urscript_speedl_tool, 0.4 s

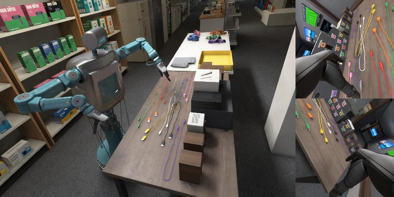R -333 650 743, -3 96 -28, 99 0 -12, 70, tips 15 -11 123, 16 104 124, 6 44 74. L 77 650 1364, 24 96 13, -49 0 87, 72, tips 15 12 123, 16 -106 124, 6 -44 74. Base. Camera 830, -6 52 85, 99 12 0

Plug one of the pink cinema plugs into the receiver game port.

speedl(in_tool([0.146, 0.143, 0.028, 0.08, -0.17, 0.21]), a=5) # right
rq_move(142) # right
set_thumb([0.000, 0.038, -0.014]) # right
set_index([-0.002, -0.047, -0.027]) # right
set_middle([0.000, 0.000, 0.000]) # right
speedl(in_tool([0.000, 0.000, 0.000, 0.00, 0.00, 0.00]), a=5) # left
rq_move(64) # left
set_thumb([0.000, 0.000, 0.000]) # left
set_index([0.000, 0.000, 0.000]) # left
set_middle([0.000, 0.000, 0.000]) # left
set_base([0.000, 0.000, 0.000])
